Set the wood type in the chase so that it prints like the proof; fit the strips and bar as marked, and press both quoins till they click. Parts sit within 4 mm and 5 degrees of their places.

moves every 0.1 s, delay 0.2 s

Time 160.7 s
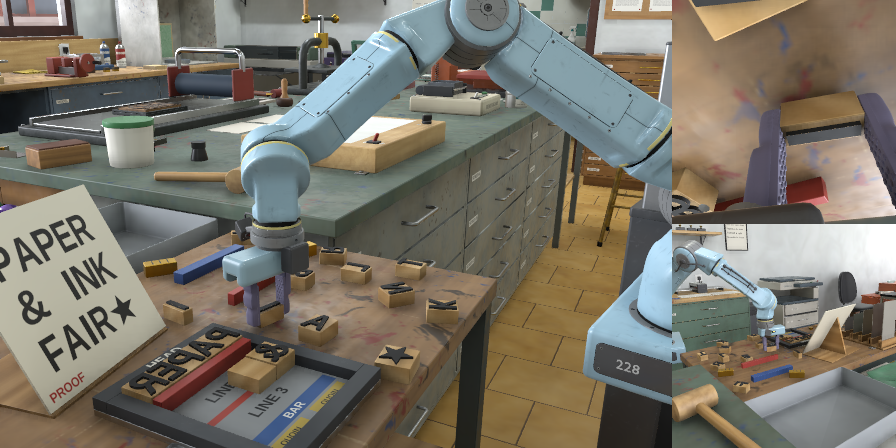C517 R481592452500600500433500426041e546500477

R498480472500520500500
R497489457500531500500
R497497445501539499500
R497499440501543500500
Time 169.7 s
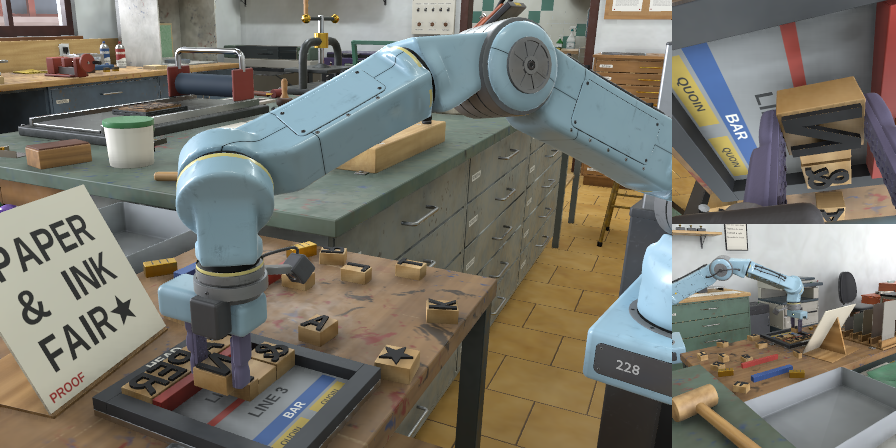C517 R475585394499600501412499547041e544512432

R500501500
R501505500
R501511500
R501514500
R500514501
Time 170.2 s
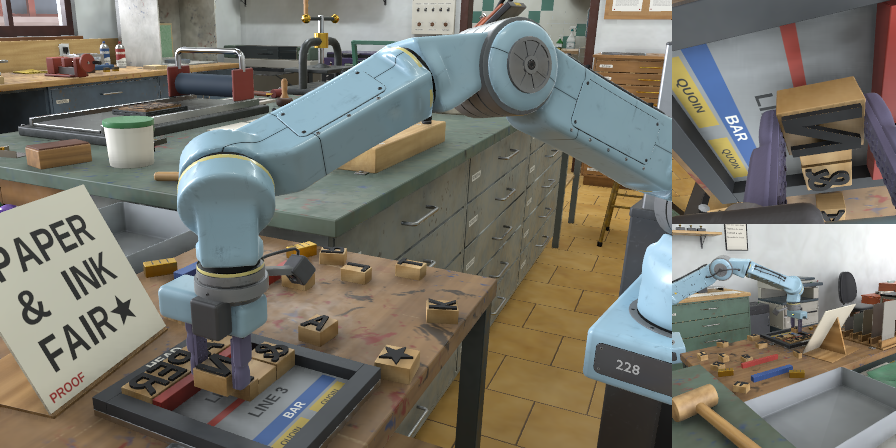C517 R476585394499600501412499547041e544512432

R501510503
R502506504
R502502503
R500501501500500500510
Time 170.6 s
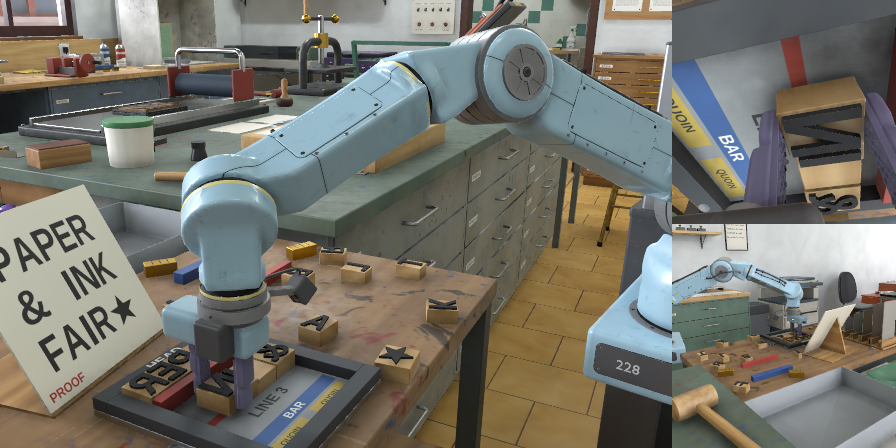C517 R476591395499600501412499547041e543514432

R500501500
R500501500
hold
hold
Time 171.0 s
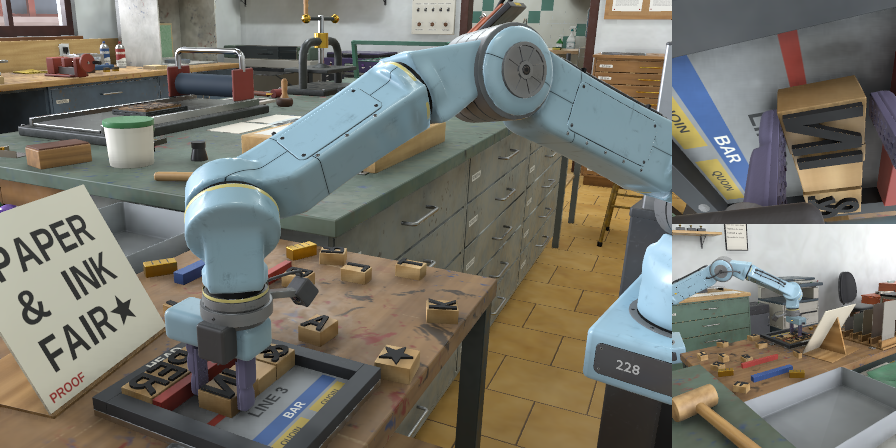C517 R476592395499600501412499547051e543513432

hold
hold
R500500500500500500494
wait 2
R500499500
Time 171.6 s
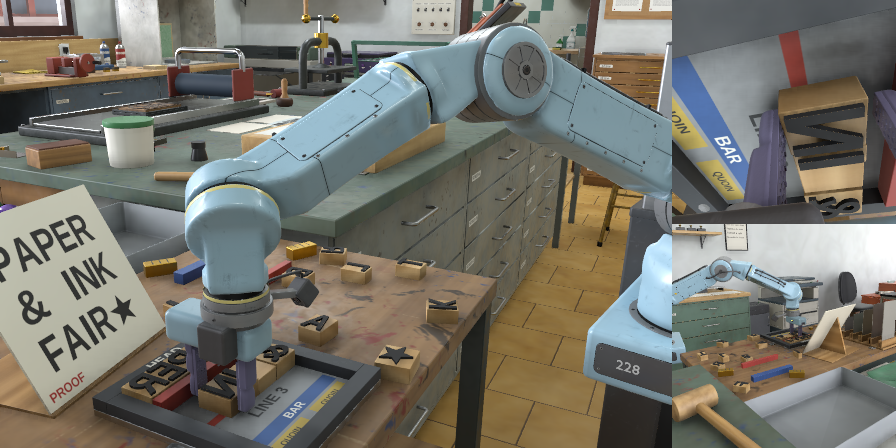C517 R476592395499600501412499547046e543513432

R500493500
R501486500500501500500
R504478503500505500500
R508475508500512500508
